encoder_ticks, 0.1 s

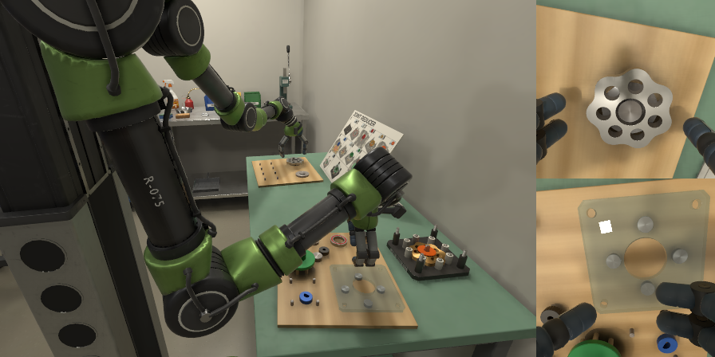R joints -14 2 115 36 -96 124, 457 -61 94, 1 0 -100, -17 -98 0, 42, tips 0 -30 130, 12 29 132, -12 29 132. L joints 56 41 51 33 -68 122, 503 737 64, 0 0 -100, 100 7 0, 94, tips 0 56 145, 12 -55 147, -12 -55 147. Torso joints 691. Base. Camera 191 -540 515, 13 90 -41, 99 -16 -3
1892,2066,3357,2461,956,3461,42,0,-30,130,12,29,132,-12,29,132,2680,2514,2631,2425,1271,3440,94,0,56,145,12,-55,147,-12,-55,147,691,0,0,2048

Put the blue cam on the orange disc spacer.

1894,1935,3480,2466,953,3456,35,0,-26,129,12,26,130,-12,26,130,2680,2514,2630,2425,1272,3440,94,0,56,145,12,-56,147,-12,-54,147,691,0,0,2048
